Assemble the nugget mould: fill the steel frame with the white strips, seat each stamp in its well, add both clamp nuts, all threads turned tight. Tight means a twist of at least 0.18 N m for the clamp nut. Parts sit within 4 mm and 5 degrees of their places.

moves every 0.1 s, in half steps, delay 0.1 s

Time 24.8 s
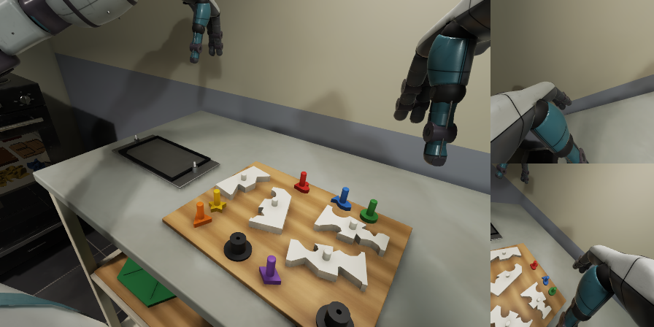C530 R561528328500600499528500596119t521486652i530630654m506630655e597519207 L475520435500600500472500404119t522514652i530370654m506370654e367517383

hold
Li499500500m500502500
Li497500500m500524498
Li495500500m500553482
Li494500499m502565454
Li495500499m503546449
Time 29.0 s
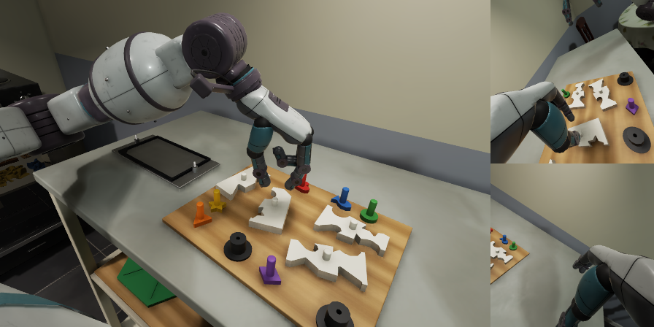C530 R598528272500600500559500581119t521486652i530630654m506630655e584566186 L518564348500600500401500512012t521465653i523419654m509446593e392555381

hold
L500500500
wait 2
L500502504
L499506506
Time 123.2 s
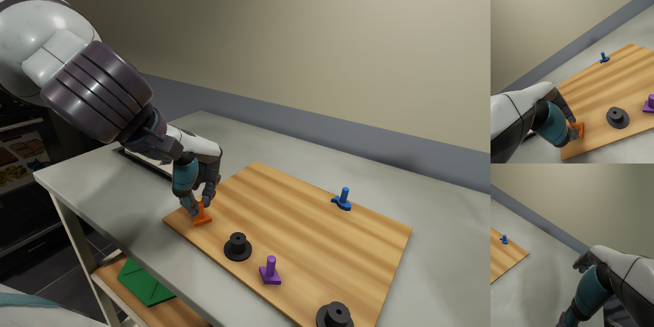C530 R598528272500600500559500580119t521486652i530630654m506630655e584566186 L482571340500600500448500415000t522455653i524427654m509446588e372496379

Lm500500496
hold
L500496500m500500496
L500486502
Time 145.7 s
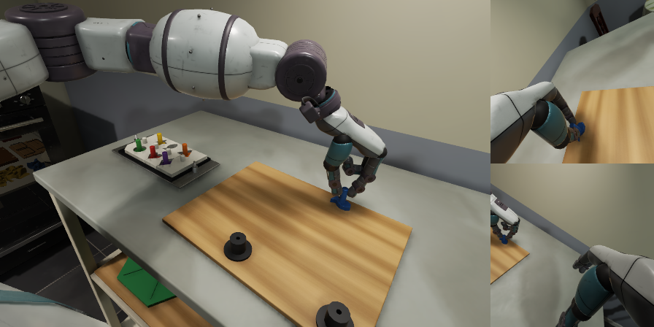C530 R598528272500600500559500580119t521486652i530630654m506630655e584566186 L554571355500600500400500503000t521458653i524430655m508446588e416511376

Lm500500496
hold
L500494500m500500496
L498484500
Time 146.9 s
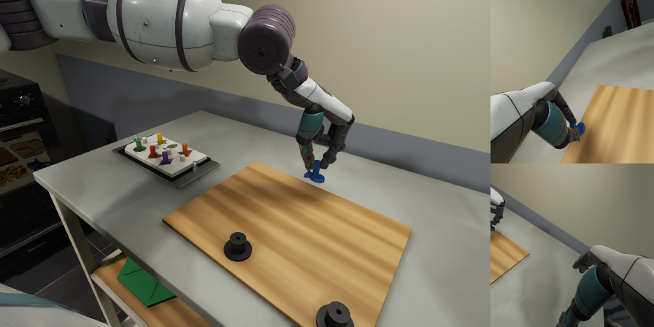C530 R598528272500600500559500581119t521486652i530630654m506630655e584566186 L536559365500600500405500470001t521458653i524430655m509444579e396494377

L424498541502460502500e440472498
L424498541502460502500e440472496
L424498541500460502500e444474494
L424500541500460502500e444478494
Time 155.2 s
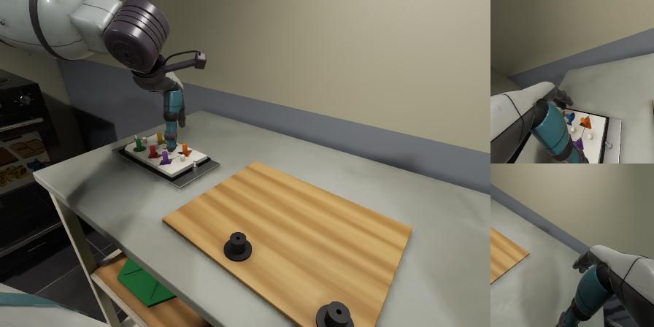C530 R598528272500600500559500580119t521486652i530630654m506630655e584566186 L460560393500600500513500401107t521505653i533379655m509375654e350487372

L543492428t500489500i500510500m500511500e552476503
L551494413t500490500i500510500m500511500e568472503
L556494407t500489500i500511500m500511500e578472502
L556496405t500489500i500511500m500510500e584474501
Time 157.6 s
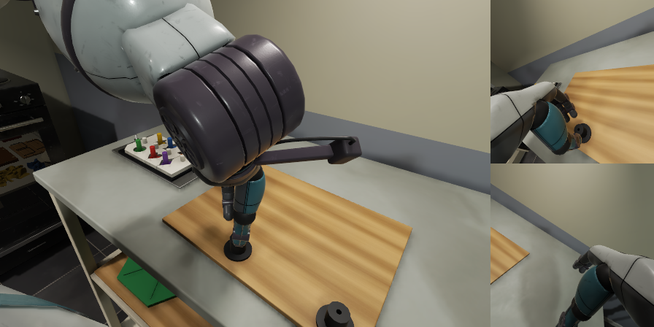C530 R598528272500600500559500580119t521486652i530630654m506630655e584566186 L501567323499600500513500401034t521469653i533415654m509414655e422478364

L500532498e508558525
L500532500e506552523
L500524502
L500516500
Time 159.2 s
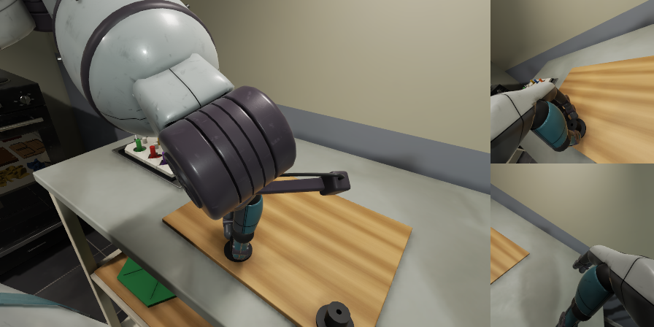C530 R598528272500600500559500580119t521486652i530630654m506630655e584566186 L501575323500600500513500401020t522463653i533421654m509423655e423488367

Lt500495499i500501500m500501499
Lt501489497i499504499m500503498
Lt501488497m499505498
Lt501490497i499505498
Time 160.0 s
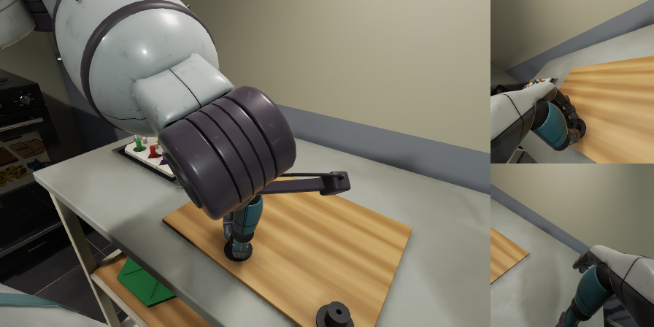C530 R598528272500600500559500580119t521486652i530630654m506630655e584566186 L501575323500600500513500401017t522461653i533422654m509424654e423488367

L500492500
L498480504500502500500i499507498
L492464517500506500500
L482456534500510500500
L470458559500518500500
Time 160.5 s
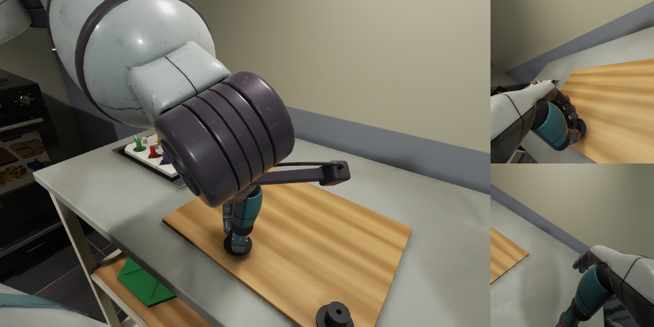C530 R598528272500600500559500580119t521486652i530630654m506630655e584566186 L500570325500600500511500401017t522461653i533422654m509424654e417485369

L460466580500526500500
L454478596500530498500e364496528
L452486600500530498500
L452492600500530498500
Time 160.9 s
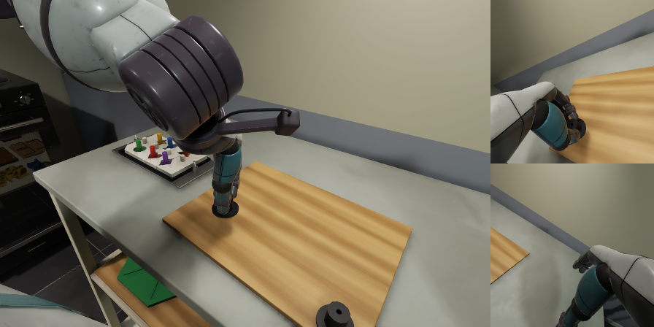C530 R598528272500600500559500581119t521486652i530630654m506630655e584566186 L492564342500600500492500400017t522461653i533422654m509424654e391484374

L452496600500530498500
L452500600500530498500e365530506
L452502600500530498500e369532499
L452504598502530498500e378536494
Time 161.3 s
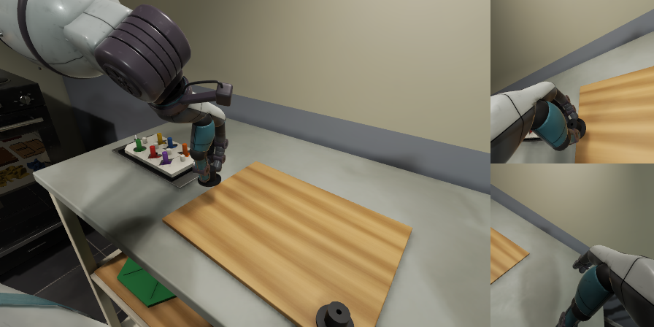C530 R598528272500600501559500581119t521486652i530630654m506630655e584566186 L482563362501600500471500404017t522461653i533422654m509424654e364490376

L454506594502530498500e384540490
L461508583500526498500e409538489
L469512567500520498500e431530489
L480514542500512498500
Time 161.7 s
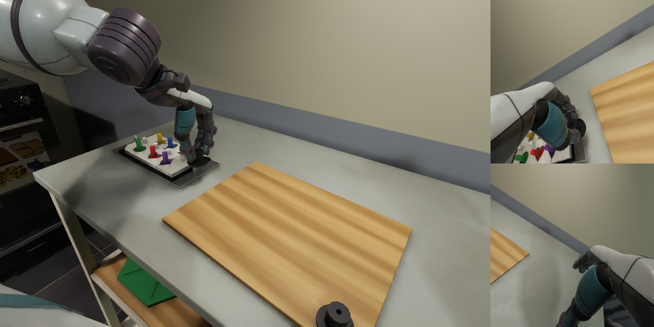C530 R598528272500600500559500581119t521486652i530630654m506630655e584566186 L473564380501600500453501412017t522461653i533422654m509424654e345498374

L490514523500506500500
hold
L500504502
L500500500500500498500
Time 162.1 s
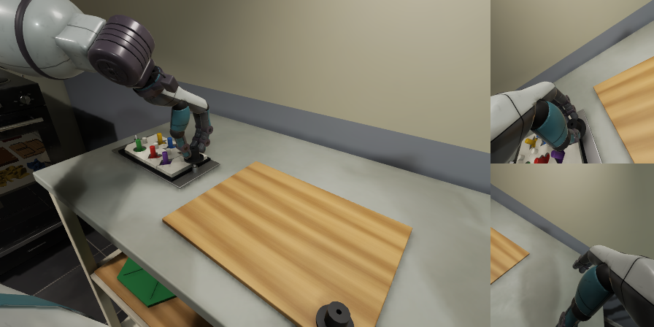C530 R598528272500600500559500580119t521486652i530630654m506630655e584566186 L471566385501600500449500414017t522461653i533422654m509424654e342499374

hold
hold
L500504500
L500508500
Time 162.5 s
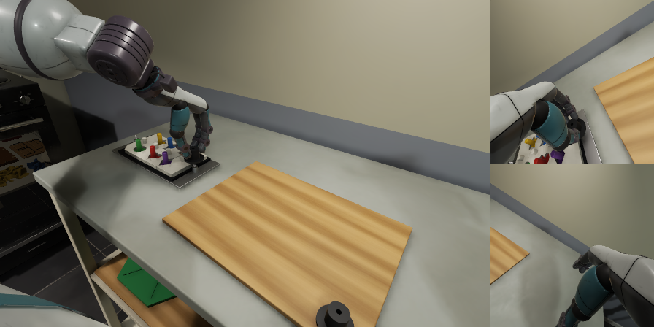C530 R598528272500600500559500581119t521486652i530630654m506630655e584566186 L471566385502600500449501414017t522461653i533422654m509424654e341500374

L500508500
L500506500
L500506500
L500508500
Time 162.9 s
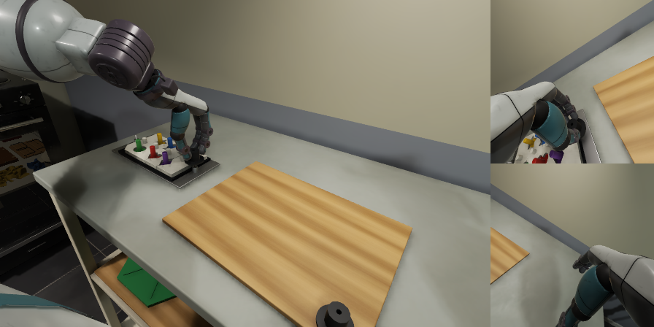C530 R598528272500600500559500581119t521486652i530630654m506630655e584566186 L471568385502600500449501414017t522461653i533422654m509424654e342501374

L500510500
L500510500
L500508500
L500506500
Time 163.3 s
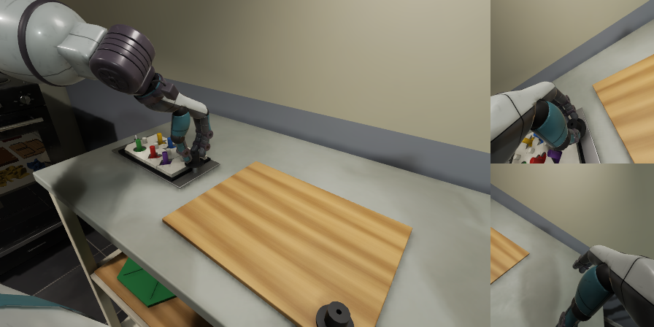C530 R598528272500600500559500580119t521486652i530630654m506630655e584566186 L471570385502600500449501414017t522461653i533422654m509424654e342502375

hold
L500504500
L500502500
hold
hold
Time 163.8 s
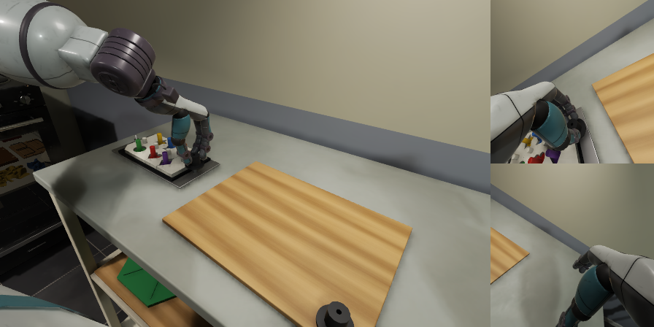C530 R598528272500600500559500580119t521486652i530630654m506630655e584566186 L471571385502600500449501414017t522461653i533422654m509424654e342502375

L500502500500514500500
L500502502500528502500
L500500502500534502500e475506493
L500502502500534502500
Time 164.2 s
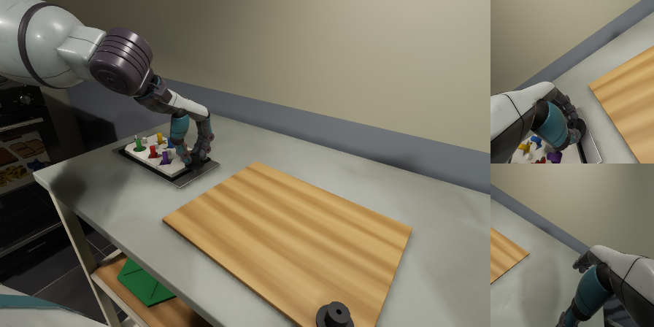C530 R598528272500600500559500580119t521486652i530630654m506630655e584566186 L471571385501600500436500423017t522461653i533422654m509425654e339504374

L502502500500534500500
L500500500500532500500
L500500502500520500500e486498495
hold
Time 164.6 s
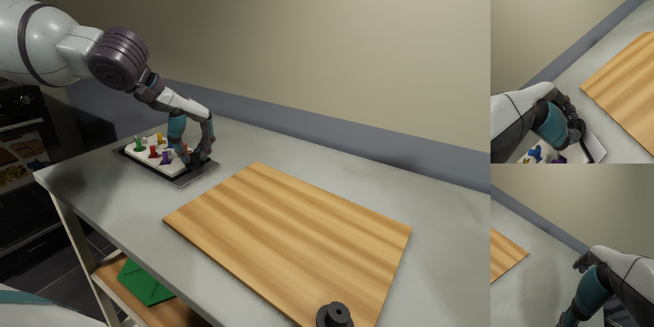C530 R598528272500600500559500580119t521486652i530630654m506630655e584566186 L471571385500600500422500437017t522461653i533422654m509425654e335505373

hold
hold
Lt500490497i499505498m500504498
Lt500497499i500502499m500501499
L502502500t500501500i500499500m500499500
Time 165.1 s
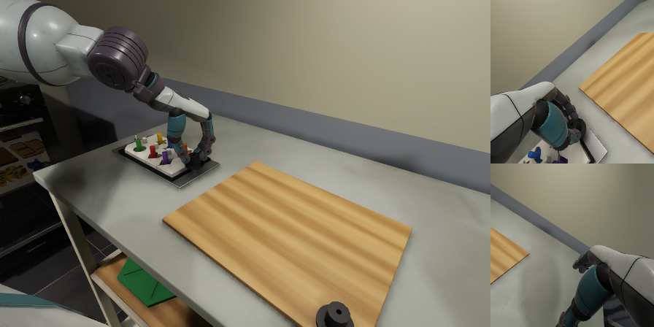C530 R598528272500600500559500581119t521486652i530630654m506630655e584566186 L471571385500600500422500438019t522462653i534421654m509424654e335504373

hold
Li500499500m500499500
Lt500501500i500499500m500498500
Lt500503500i500497500m500496500
L500500500t500507500i500493500m500491500
Lt500510500i500490500m500489500
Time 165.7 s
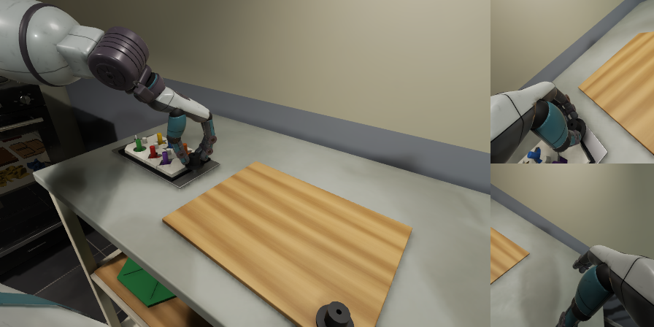C530 R598528272500600500559500580119t521486652i530630654m506630655e584566186 L471571385500600500422500438027t522466653i534417654m509419654e336504373

Lt499511500i500489500m500488500
Lt499509500i500491500m500491500
Li500496500
Lt500502500
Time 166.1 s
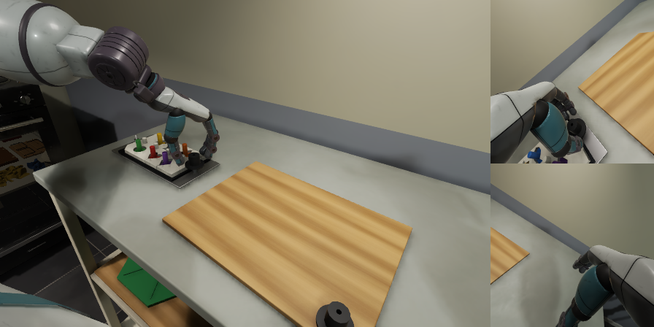C530 R598528272500600500559500580119t521486652i530630654m506630655e584566186 L471571385500600500422500438051t521478653i534406654m509406654e336504373

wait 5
L502500500
L506500503
L510500505
L511498507
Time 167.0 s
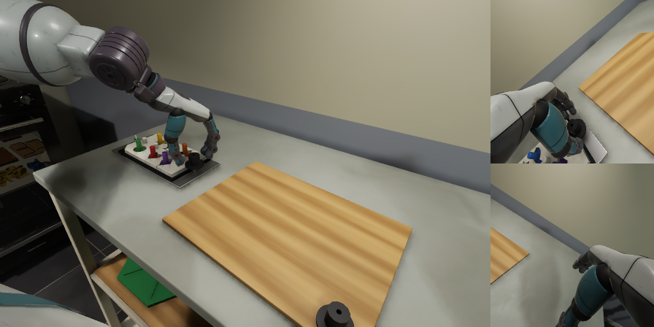C530 R598528272500600500559500580119t521486652i530630654m506630655e584566186 L472571386500600500422500438052t521478653i534406654m509406654e337504373

L511498511
L510500523
L510500537
L516500542
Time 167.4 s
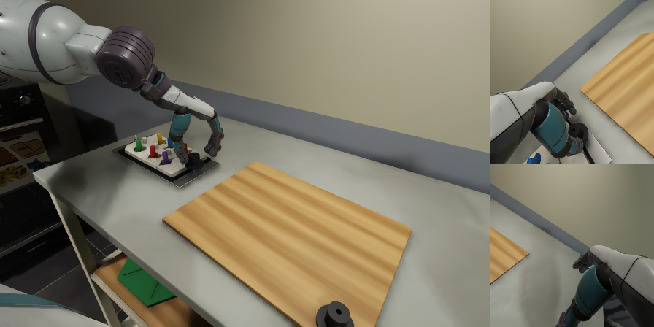C530 R598528272500600500559500580119t521486652i530630654m506630655e584566186 L474571389500600500422500438054t522480653i534406654m509406654e339505374

L524500537
L534502524t500492499e535494510
L539500508500500500500t503491499
L537500488t506491500
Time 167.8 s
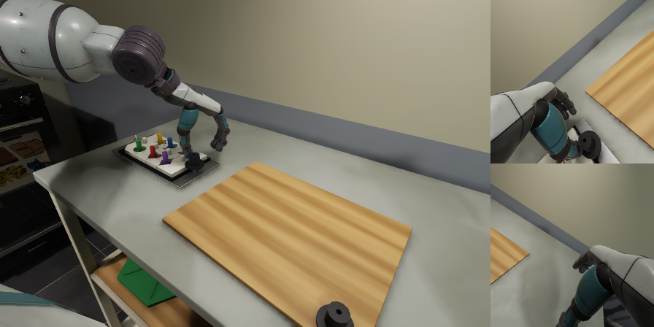C530 R598528272500600500559500581119t521486652i530630654m506630655e584566187 L479571395500600500422500438055t516482653i534406654m509406654e344505376

L531498473t508493500
L512500461t509499501
L494500459t507503501
L477500468t503505501
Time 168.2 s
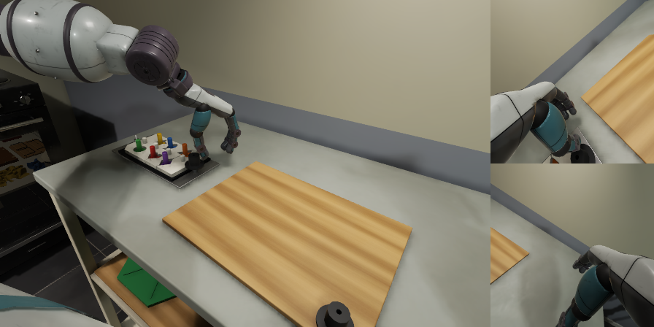C530 R598528272500600500559500580119t521486652i530630654m506630655e585566186 L484570390500600500421500438045t524471652i534406654m509406654e347504377

L466502478t500506501e467498491
L462502494t498506501e463498488
L465502511t496506501e465500488
L473506525t493505500
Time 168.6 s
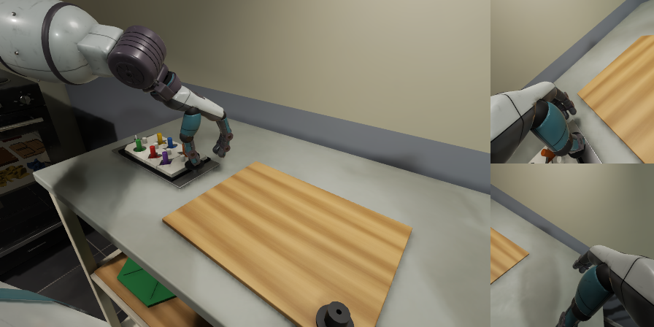C530 R598528272500600500559500580119t521486652i530630654m506630655e584566186 L477570387500600500422500438050t529477654i534406654m509406654e341504375

L488498537t492502499
L504500539t492499499
L521500534t494495499
L534500522t497493499
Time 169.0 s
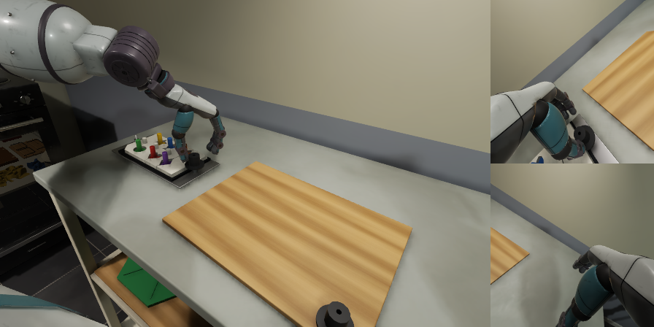C530 R598527272500600500559500581119t521486652i530630654m506630655e584566186 L475571393500600500422500438059t520485653i534406654m509406654e341505375

L541498508t500492500e539494512
L539498490t504492500e535492510
L531498475t508493500e525492507
L512506461t509497501e510498503
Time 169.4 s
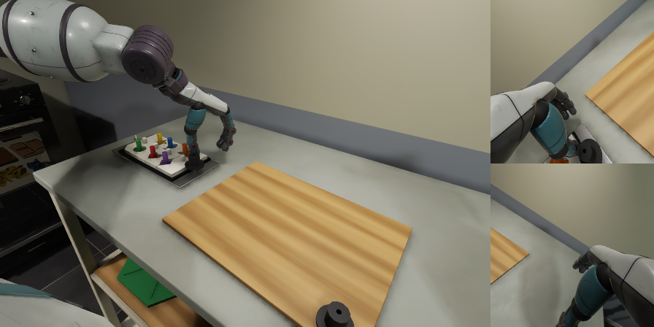C530 R598528272500600500559500580119t521486652i530630654m506630655e584566186 L482570394500600500421500438048t514475652i534406654m509406654e347504377

L498500460t509503501e496492498
L477504466t506507502e481500494
L466504476t503509501e469502491
L460500494t499511501e459500488
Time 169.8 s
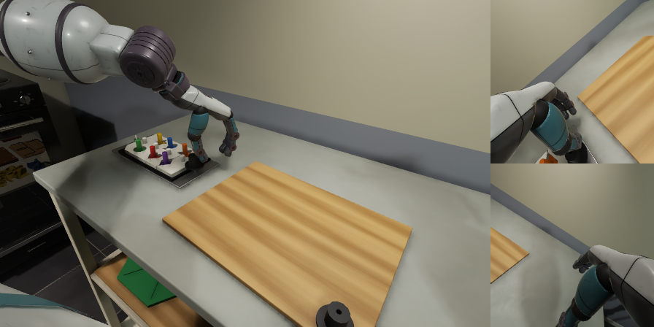C530 R598528272500600500559500580119t521486652i530630654m506630655e584566186 L481571387500600500422500438044t527471653i534406654m509406654e345504376

L463502510t496509501
L473500525t494507500
L488502535t493503500
L506500539t494499500
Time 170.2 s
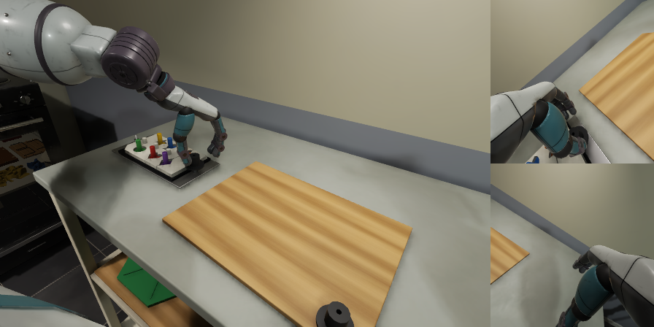C530 R598528272500600500559500581119t521486652i530630654m506630655e584566186 L475571389500600500422500437057t524483654i534406654m509406654e339505374

L521500532t496496500
L534500520t498494500
L540500506t501492499e539490510
L537500490t505491500
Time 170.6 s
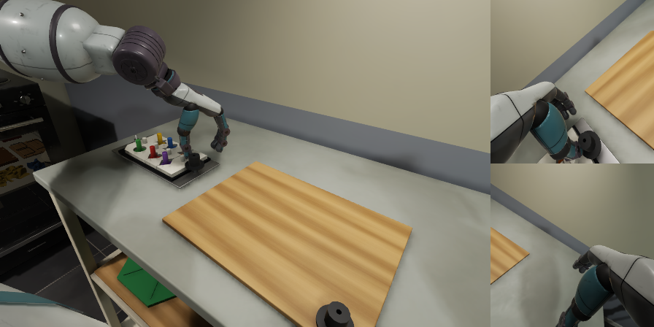C530 R598528272500600500559500581119t521486652i530630654m506630655e584566186 L479571395500600500422500438058t514485653i534406654m509406654e344505376

L529500475t509492500
L514500461t511496501
L496502457t510502501
L478502464t507506501
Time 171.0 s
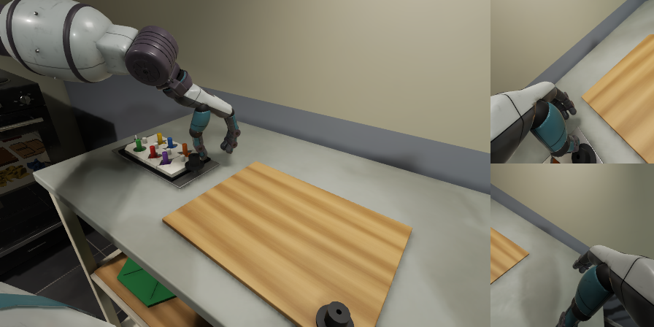C530 R598528272500600500559500580119t521486652i530630654m506630655e585566186 L484571391500600500421500438043t521470652i534406654m509406654e348504377

L464502474t503509501
L455502489t499509501e457498486
L452502499t497507500
L466502501t495504500
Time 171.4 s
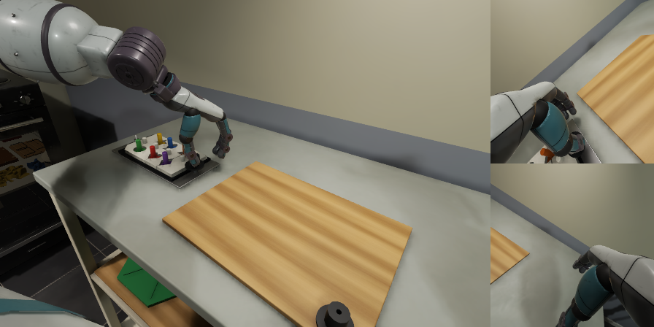C530 R598528272500600500559500581119t521486652i530630654m506630655e585566187 L476571386500600500422500438052t527478654i534406654m509406654e339504374

Lt496500500
Lt497498500
hold
hold
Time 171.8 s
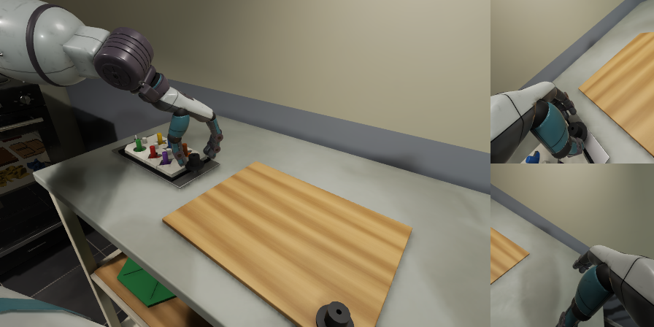C530 R598528272500600500559500580119t521486652i530630654m506630655e585566187 L474571386500600500422500438053t522479653i534406654m509406654e338504374

hold
L504500521
L510500541
L519500546
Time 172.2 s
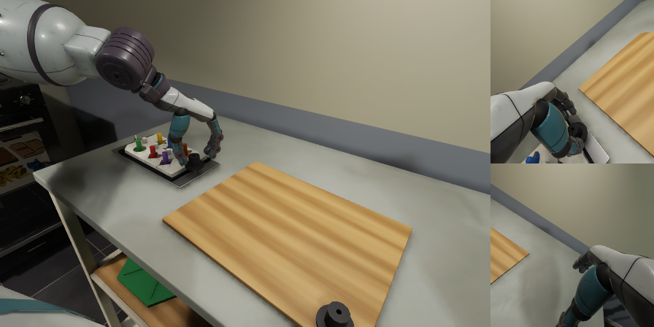C530 R598528272500600500559500581119t521486652i530630654m506630655e585566187 L474571389500600500422500438053t522479653i534406654m509406654e339505374

L526500537
L534502522t501493499e533494509
L540502506t503491499
L537500488t506491500
